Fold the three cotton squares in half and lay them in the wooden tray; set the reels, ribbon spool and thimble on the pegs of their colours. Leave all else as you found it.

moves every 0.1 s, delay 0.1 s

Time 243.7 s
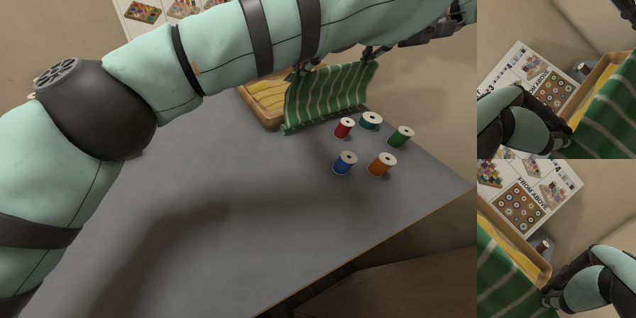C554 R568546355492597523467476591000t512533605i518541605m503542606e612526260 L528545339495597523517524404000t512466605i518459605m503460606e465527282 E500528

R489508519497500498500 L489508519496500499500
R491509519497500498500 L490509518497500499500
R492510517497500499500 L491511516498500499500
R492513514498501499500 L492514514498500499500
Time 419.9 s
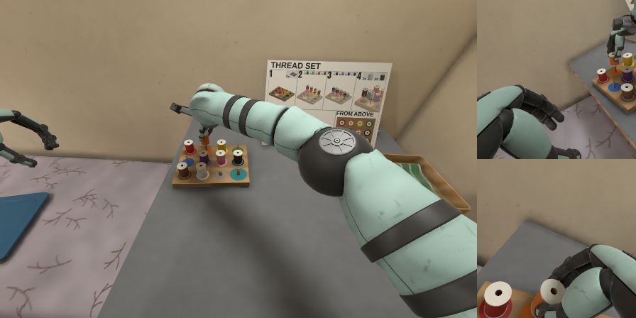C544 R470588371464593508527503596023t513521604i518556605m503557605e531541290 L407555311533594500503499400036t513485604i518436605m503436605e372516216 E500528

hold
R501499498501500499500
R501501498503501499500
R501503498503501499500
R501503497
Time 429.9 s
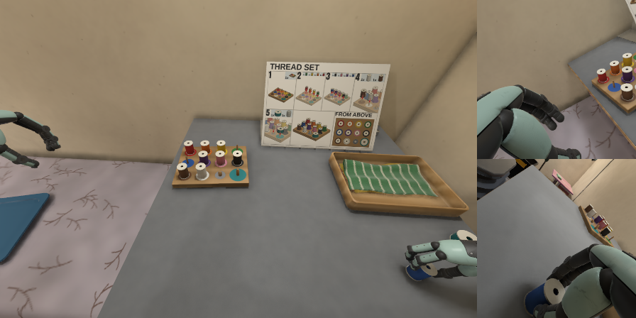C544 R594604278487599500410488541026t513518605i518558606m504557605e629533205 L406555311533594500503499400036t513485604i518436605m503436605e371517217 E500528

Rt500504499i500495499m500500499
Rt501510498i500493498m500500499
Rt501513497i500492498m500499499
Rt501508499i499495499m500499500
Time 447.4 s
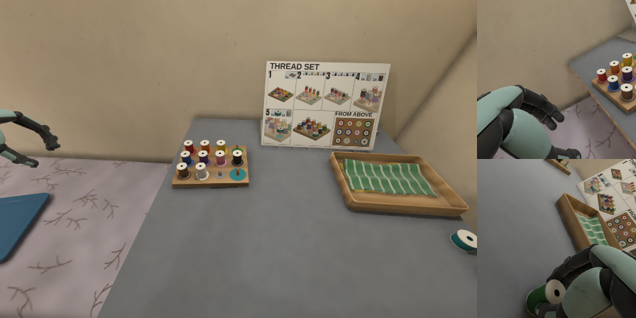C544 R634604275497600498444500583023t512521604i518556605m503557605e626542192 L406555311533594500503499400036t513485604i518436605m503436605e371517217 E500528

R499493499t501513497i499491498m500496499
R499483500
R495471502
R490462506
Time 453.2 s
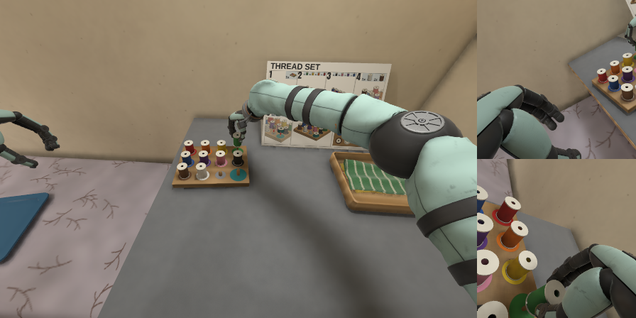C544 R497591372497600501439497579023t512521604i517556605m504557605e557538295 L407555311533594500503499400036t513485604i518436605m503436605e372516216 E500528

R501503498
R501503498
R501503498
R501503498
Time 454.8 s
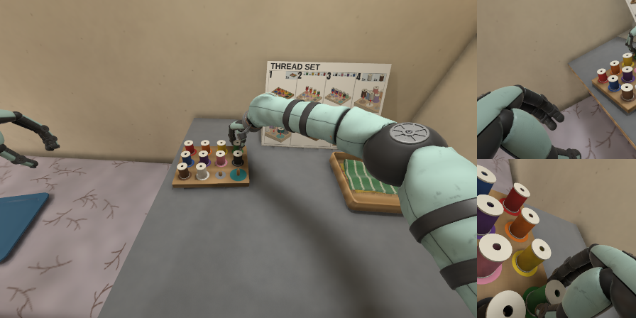C544 R497599372496600502439497579023t512521604i517556605m504557605e557542295 L407555311533594500503499400036t513485604i518436605m503436605e372516216 E500528

Rt501510498i500493498m500497499
Rt500503500i500498500m500499500
Rt500499500i500501500m500501500
Rt500499500i500501500m500501500
Rt500498500i500502500m500502500
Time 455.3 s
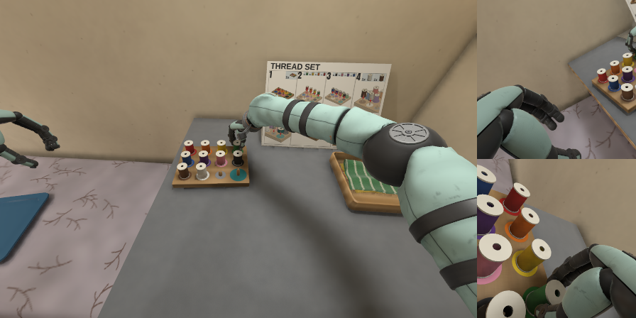C544 R497599372496600502439497579026t512519605i517557606m504558605e557542295 L407555311533594500503499400036t513485604i518436605m503436605e372516216 E500528

Rt500498500i500502500m500502500
Rt500494500i500507500m500506500
Rt501494500i500508500m500507500
hold
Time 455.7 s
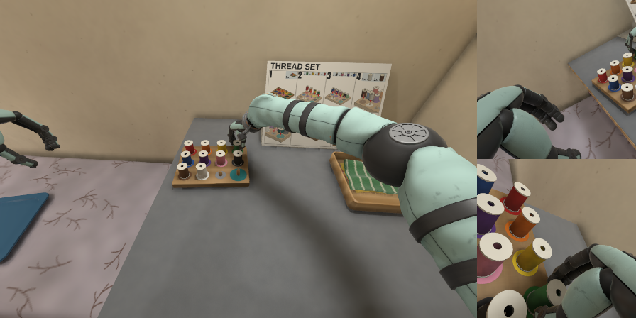C544 R497599372496600501439497579034t512515605i517562606m503562605e557542295 L407555311533594500503499400036t513485604i518436605m503436605e372516216 E500528

hold
hold
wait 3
R501495498t500495500i500505500m500505500e497497499
R501491498t500490500i500510500m500510500
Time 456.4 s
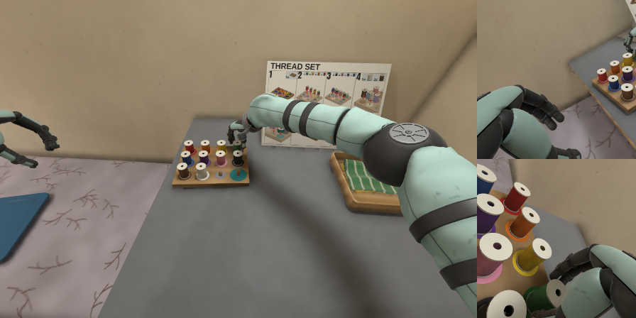C544 R497599372496600501439497579042t513512604i517566606m503566605e557541295 L407555311533594500503499400036t513485604i518436605m503436605e372516216 E500528

R501487498
R502485498t500495500
R502484498t500498500
R502484497
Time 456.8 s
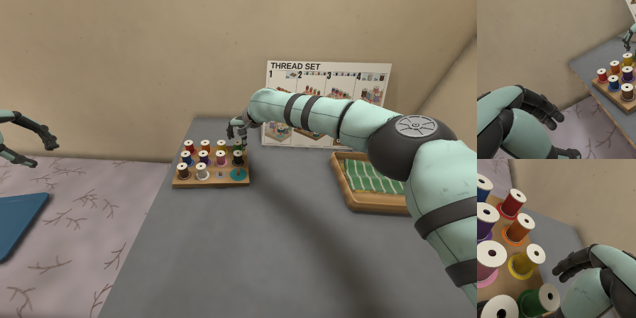C544 R497594372496600502439496579060t513503605i517576606m503576605e557538295 L407555311533594500503499400036t513485604i518436605m503436605e372516216 E500528

R508488491
R517493484
R526494476
R532494471499499500500
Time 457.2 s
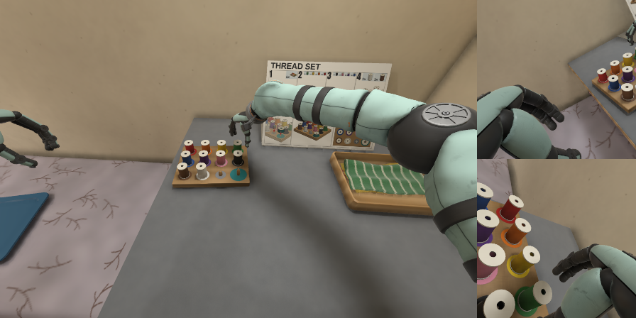C544 R502590367496600502439496579061t512502605i517576606m503576605e568531292 L407555311533594500503499400036t513485604i518436605m503436605e372516216 E500528

R534494469e539481486
R535495470499499499500
R535496471498499499500
R536498473498499499500
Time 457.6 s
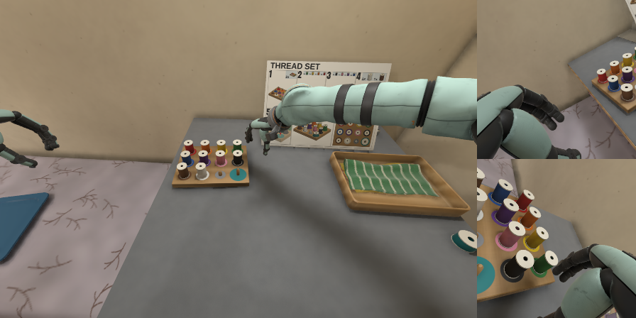C544 R514588356497600502438496578061t512502605i517576606m503576605e581524287 L407555311533594500503499400036t513485604i518436605m503436605e371516216 E500528

R538498474
R539499474
R539499475e532497476
R540499476499499500500e529499476
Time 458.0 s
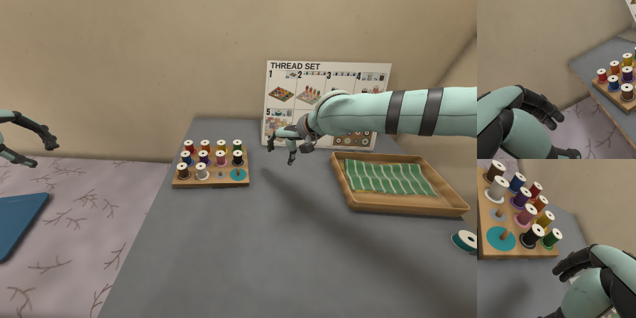C544 R532588344497600501437497578061t512502605i517576606m503576605e601521275 L406555311533594500503499400036t513485604i518436605m503436605e371516216 E500528

R540499476
R541501476
R542500477499500499500
R543500477499499499500
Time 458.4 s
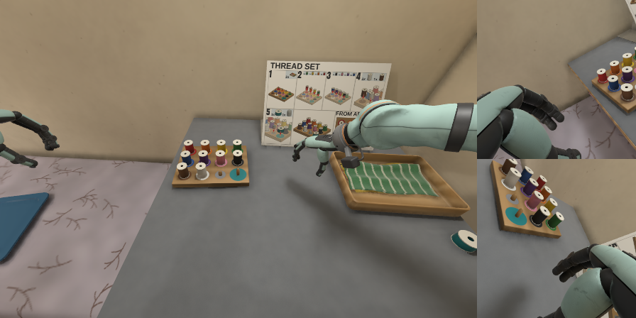C544 R548588335497600501437497577061t512502605i517576606m503576605e611522265 L406555311533594500503499400036t513485604i518436605m503436605e371516216 E500528

R543500478
R542500479
R542501479
R543501479
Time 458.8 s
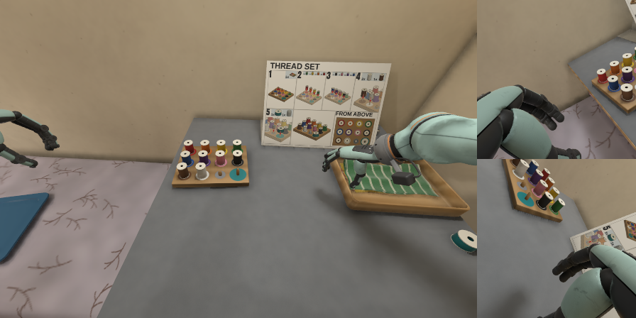C544 R568589325498600501436498577061t512502605i517576606m503576605e624525246 L406555311533594500503499400036t513485604i518436605m503436605e371516216 E500528

R543500479499499499500
R542501479
R542501480
R541501481
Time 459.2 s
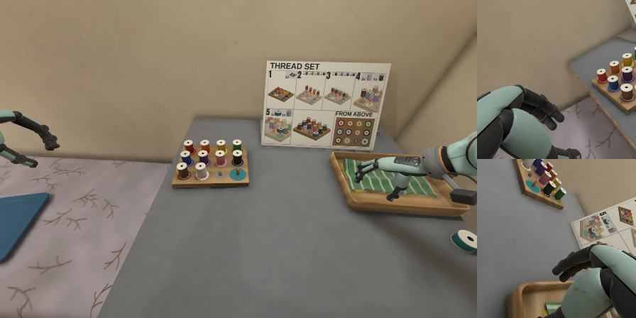C544 R587590316498600500436499576061t512502605i517576606m503576605e628527231 L406555311533594500503499400036t513485604i518436605m503436605e371516216 E500528

R540501481
R540501481
R539502481500499499500
R538502482
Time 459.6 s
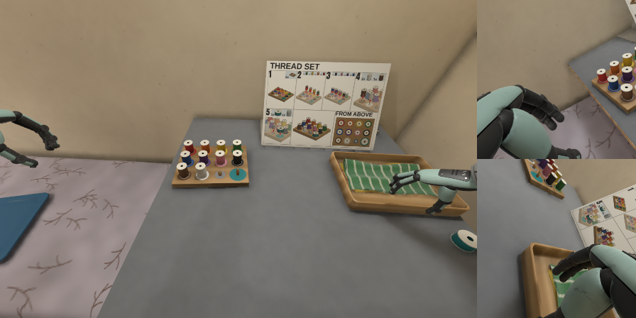C544 R605591308499600500435499576061t512502605i517576606m503576605e629527220 L406555311533594500503499400036t513485604i518436605m503436605e371516217 E500528

R537503482e501505486
R536503482e501506487
R535503482
R533504483
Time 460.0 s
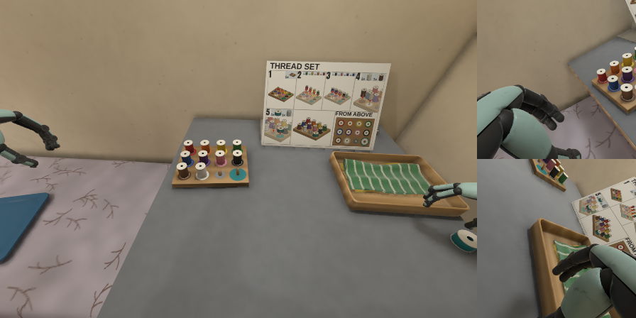C544 R619592301499600501435499576061t512502605i517576606m503576605e629529215 L406555311533594500503499400036t513485604i518436605m503436605e371516217 E500528

R528510485
R522515488
R516515491
R511512494
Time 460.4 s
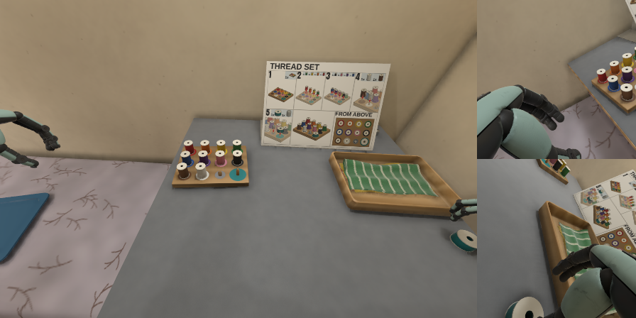C544 R633598294499600500435499576061t512502605i517576606m503576605e629530213 L406555311533594500503499400036t513485604i518436605m503436605e371517217 E500528

R506511496500500499500
R501512498
R499511499
R499510499
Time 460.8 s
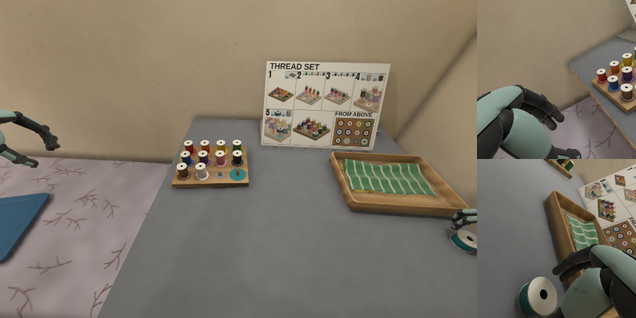C544 R635604293500600500435500576061t512502605i517576606m503576605e630530215 L406555311533594500503499400036t513485604i518436605m503436605e371517217 E500528

R500509499
R500506500
R499502499
hold
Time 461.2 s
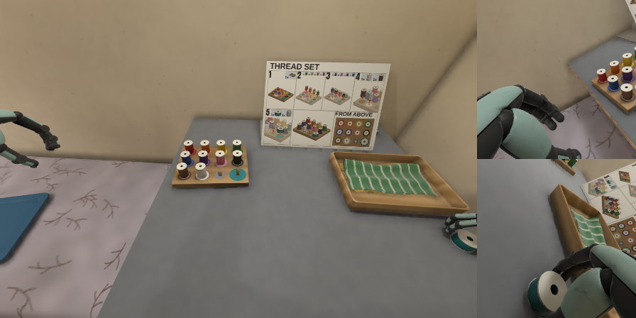C544 R635608293500600500435500576061t512502605i517576606m503576605e630531216 L406555311533594500503499400036t513485604i518436605m503436605e371516217 E500528

hold
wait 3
R499499500
R498499500
hold
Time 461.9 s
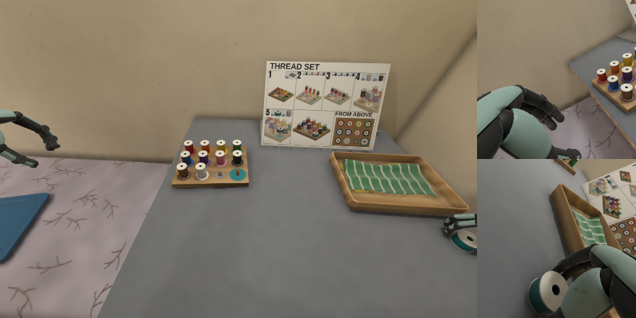C544 R635608293500600500435500576061t512502605i517576606m503576605e630531217 L406555311533594500503499400036t513485604i518436605m503436605e371516217 E500528

hold
hold
R500498500500501500500t500505500i500497500m500495500
R500498501500502500500
R499498500500502500500m500495500
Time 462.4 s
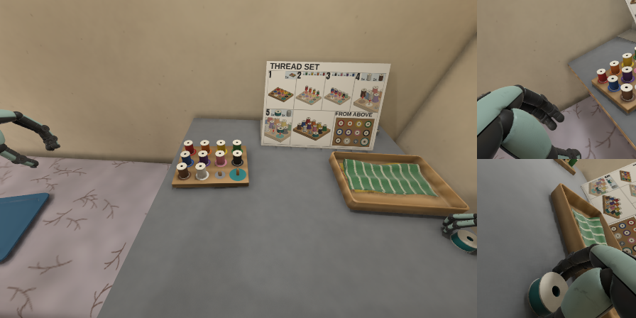C544 R635608293500600500436500576057t513505605i517575606m503574605e630531217 L406555311533594500503499400036t513485604i518436605m503436605e371516217 E500528

Rt500504500i500497500m500495500
Rt500504500i500497500m500495500
Rt500504500i500497500m500495500
Rt500504500i500497500m500495500
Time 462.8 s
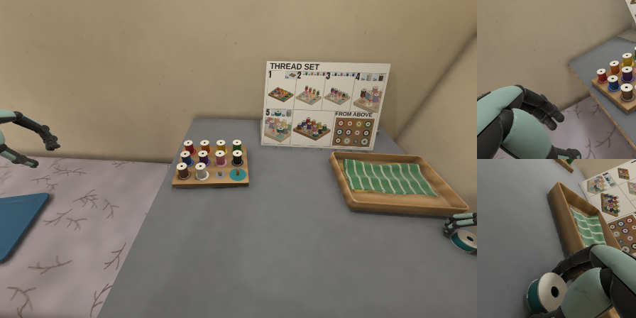C544 R635608294500600500437500577048t513509605i517571606m503568605e630531216 L406555311533594500503499400036t513485604i518436605m503436605e371516217 E500528

Rt500504500i500497500m500495500
Rt500504500i500496500m500495500
Rt500499500i500496500m500501500
Ri500495500m500501500
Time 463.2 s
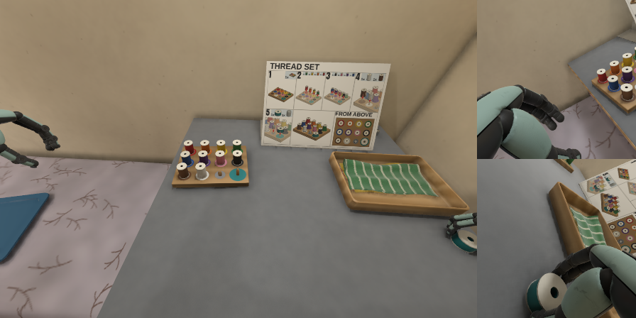C544 R635608294500600500437500577041t513511605i517566606m503564606e630531216 L406555311533594500503499400036t513485604i518436605m503436605e371516217 E500528

Ri500495500
Ri500499500m500499500
Rt500507499i500497499m500498499
Rt501513499i500494499m500496499
Rt501513498i500492498m500496499
hold
Rt501512498i500491498m500495499
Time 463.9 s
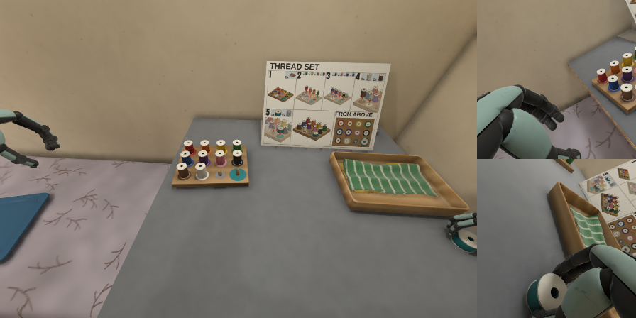C544 R635608294500600500437500577038t513513604i518564605m503563605e630531216 L406555311533594500503499400036t513485604i518436605m503436605e371516217 E500528

Rt501513498
R500497499
R499489500i499491499
R497479500t501514498e500503491
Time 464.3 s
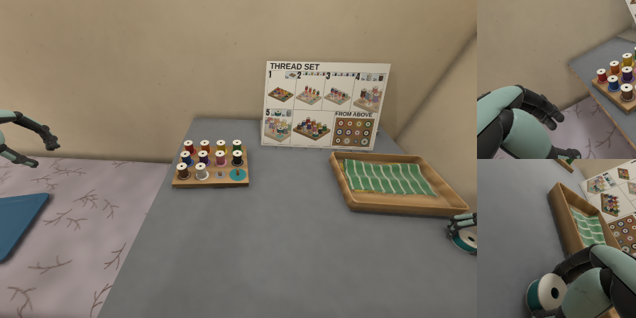C544 R635608294500600500437500577037t513513604i518563605m503563605e630531216 L406555311533594500503499400036t513485604i518436605m503436605e371516217 E500528

R492469502i499490499
R485463505i500490498
R476471507
R468482509500499500500
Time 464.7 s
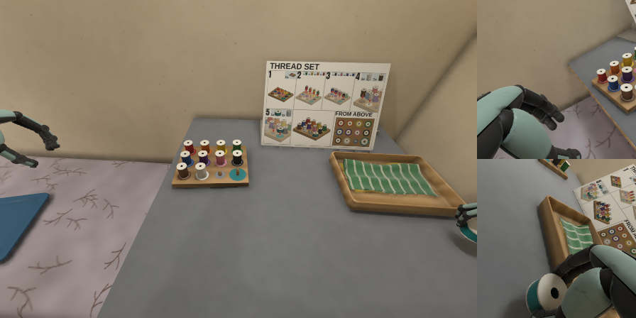C544 R631596295500600500437500577037t513513604i518563606m503563605e629531211 L406555311533594500503499400036t513485604i518436605m503436605e371516217 E500528

R464490511
R463494511500499500500
R462496510500498500500
R460496510
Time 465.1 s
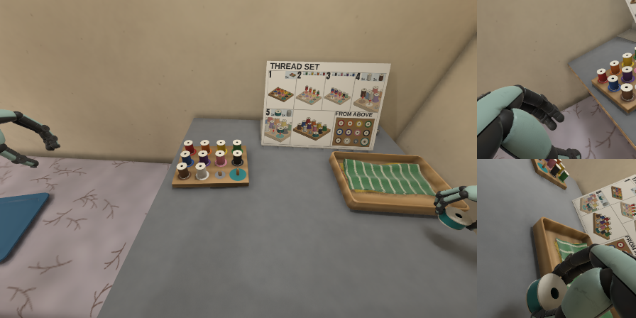C544 R614591300501600500435501576037t513513604i518563605m503562605e629529214 L406555311533594500503499400036t513485604i518436605m503436605e371516217 E500528

R458497509501498500500
R457497510
R457497511500498500500
R456498511
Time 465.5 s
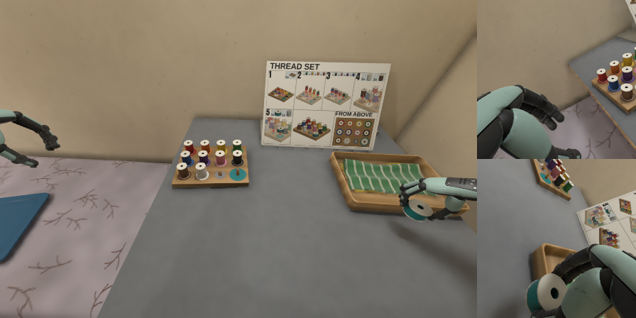C544 R595591306501600500434501575037t513513604i518563605m503562605e629528222 L406555311533594500503499400036t513485604i518436605m503436605e371516217 E500528

R456498511501499500500
R456498511501498500500
R457498511
R458498512501498500500e489493536
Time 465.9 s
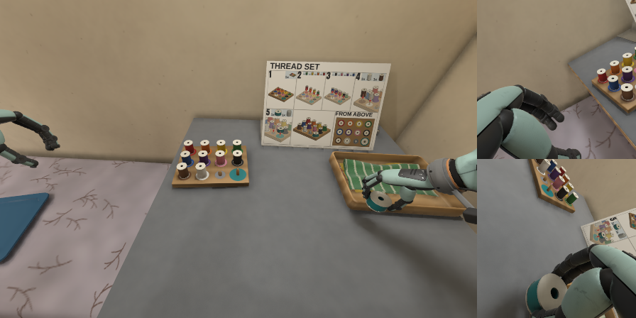C544 R576590311502600500432501573037t513513604i518563605m503562605e627526236 L406555311533594500503499400036t513485604i518436605m503436605e371516217 E500528

R459498513501497500500
R460498513501497500500
R460499514500496501500
R461499515500496501500
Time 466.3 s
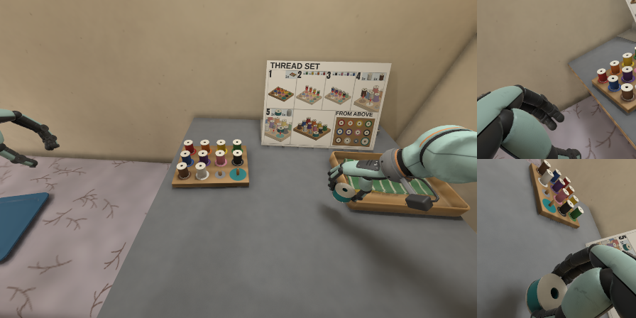C544 R558590317502600501429501570037t513513604i518563605m503562605e620523252 L406555311533594500503499400036t513485604i518436605m503436605e371516216 E500528

R461499516501496500500
R461499517501495500500
R462499517501495501500e473498533
R462499517501496501500
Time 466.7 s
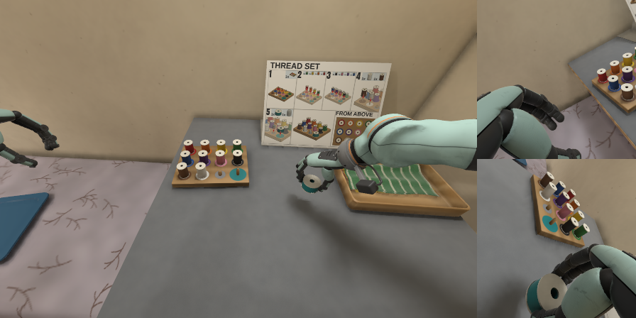C544 R540590325502600500424501565037t513513604i518563605m503562605e609522267 L406555311533594500503499400036t513485604i518436605m503436605e371516216 E500528

R462498518501496500500
R462498518501496500500
R462499517501495501500
R462500517500495501500
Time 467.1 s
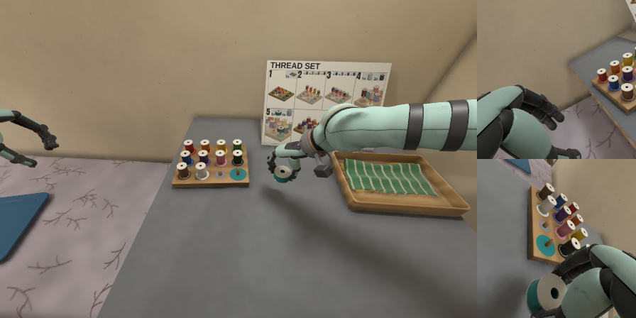C544 R525590332502600501420501560037t513513604i518563605m503562605e599522277 L406555311533594500503499400036t513485604i518436605m503436605e371516216 E500528

R463500517500496500500
R464500516501496500500e466508519
R467501514501497501500e468509516
R472502511501498501500e473509512
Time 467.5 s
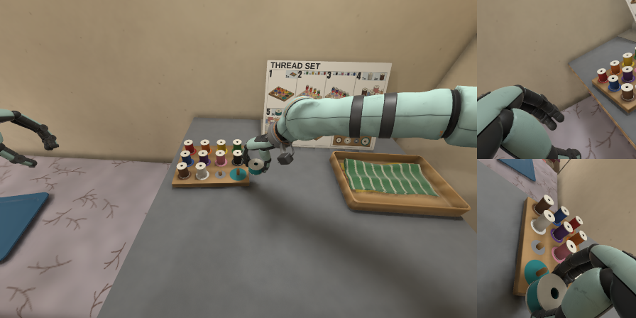C544 R506591340502600500416502554037t513513604i518563605m503562605e581527288 L406555311533594500503499400036t513485604i518436605m503436605e372516216 E500528

R480504507
R487504505
R494501503
R499499500
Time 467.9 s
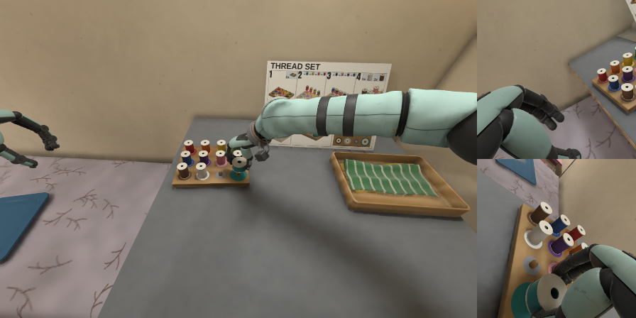C544 R498594343502600500415501553037t513513604i518563605m503562605e575529291 L407555311533594500503499400036t513485604i518436605m503436605e372516216 E500528

hold
hold
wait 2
R502498499
hold
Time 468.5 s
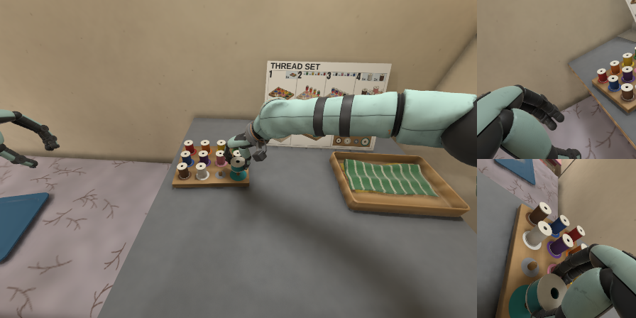C544 R497594344502600501415501553037t513513604i518563605m503562605e575529291 L407555311533594500503499400036t513485604i518436605m503436605e372516216 E500528

hold
hold
R501500499502500501500i499491498m501495499
R501502500503500502500
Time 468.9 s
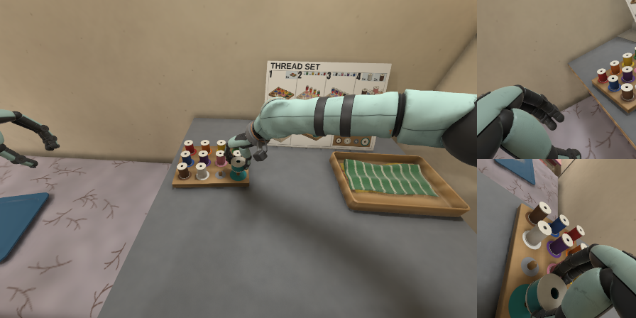C544 R497594344501600501415500553037t513513604i518563605m503562605e575529291 L407555311533594500503499400036t513485604i518436605m503436605e372516216 E500528

R502503499503500502500
R502503499
R501503499
R500504499
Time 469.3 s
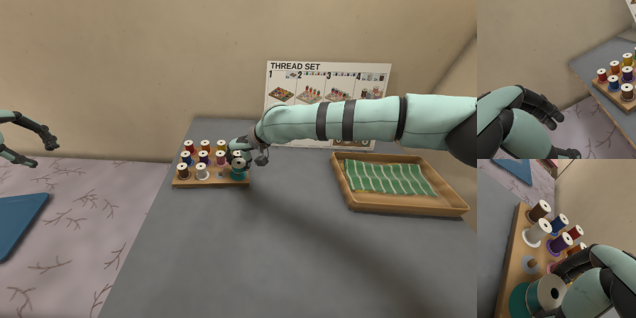C544 R498596344499600505415497553037t513513604i518563605m504562605e576530291 L407555311533594500503499400036t513485604i518436605m503436605e371516216 E500528

R500505499
R501504498
R501504498
R501504499
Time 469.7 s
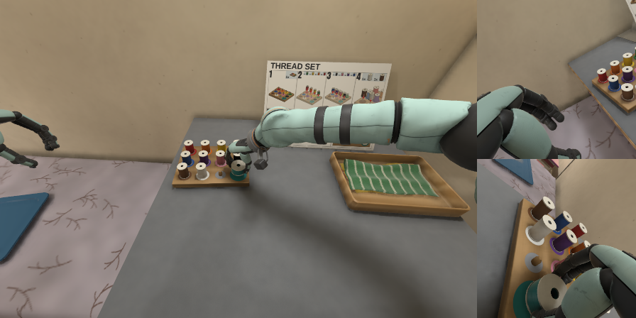C544 R498598344499600505415497553037t513513604i518563605m504562605e576531291 L407555311533594500503499400036t513485604i518436605m503436605e372516216 E500528

R501503499
R501503499
R501504499
R501504499
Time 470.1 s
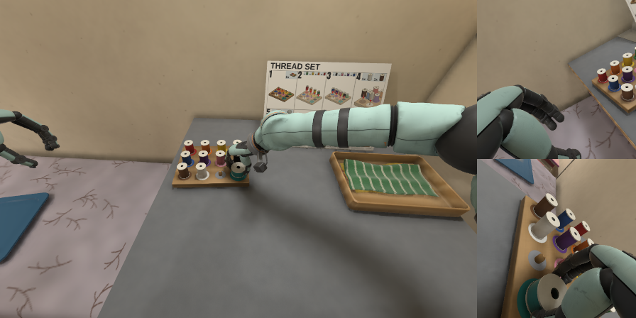C544 R498601344499600504415497553037t513513604i518563605m504562605e575533291 L407555311533594500503499400036t513485604i518436605m503436605e372516216 E500528

R501504498
R501504498
R501503499
R501501499
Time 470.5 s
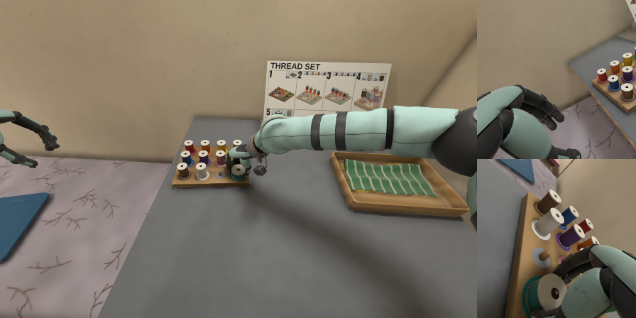C544 R498603344499600505415497553037t513513604i518563605m504562605e575534292 L407555311533594500503499400036t513485604i518436605m503436605e372516216 E500528

hold
hold
Rt501512498i499493499m500496499
Rt500504500i500497500m500498500
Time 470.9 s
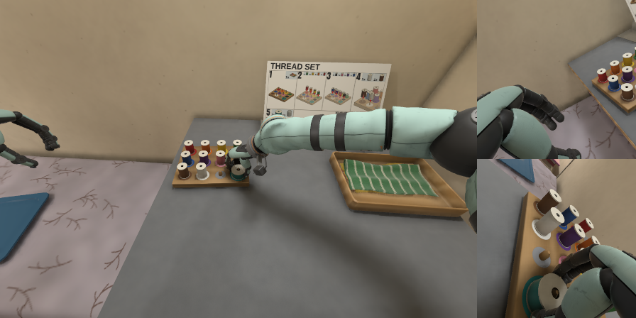C544 R498603345499600504415497553038t513513604i517563605m504563605e575534292 L407555311533594500503499400036t513485604i518436605m503436605e372516216 E500528

Rt500499500i500501500m500501500
Rt500499500i500501500m500501500
Rt500498500i500502500m500502500
Rt500498500i500502500m500502500
Rt500495500i500505500m500506500
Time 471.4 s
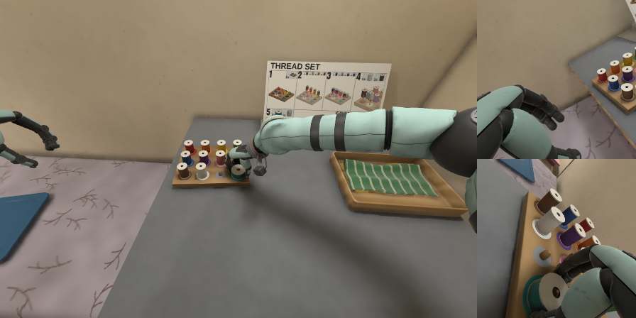C544 R498603344499600504415497553042t513510604i518565605m504565605e575534292 L407555311533594500503499400036t513485604i518436605m503436605e372516216 E500528

Rt500495500i500506500m500507500
Rt500497500i500505500m500506500
Ri500503500
hold
